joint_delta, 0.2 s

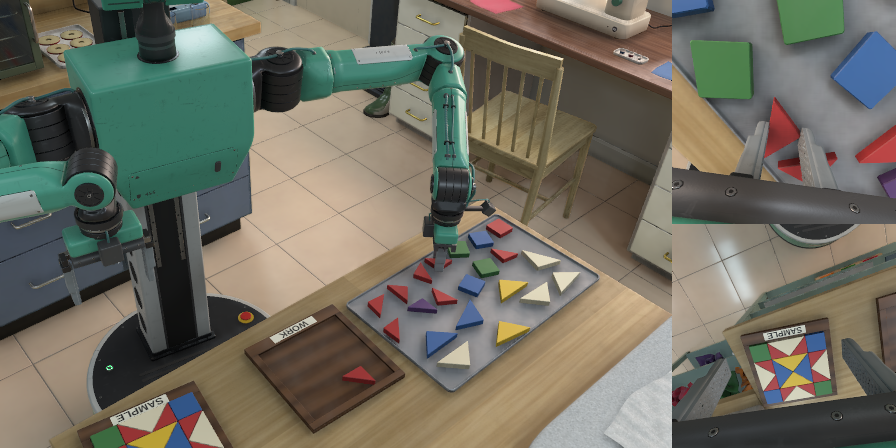R joints 105 56 -86 126 -74 98 -109, 443 -233 1042, 0 0 -100, 0 100 0, 110. L joints 80 84 -99 116 81 -74 -89, 440 465 804, -1 0 -100, 84 -55 0, 30. Torso joints 573. Base. Camera 1350 -375 1853, -67 41 -62, 50 86 4

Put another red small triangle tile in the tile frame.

L505503506505505490500494 B500500500
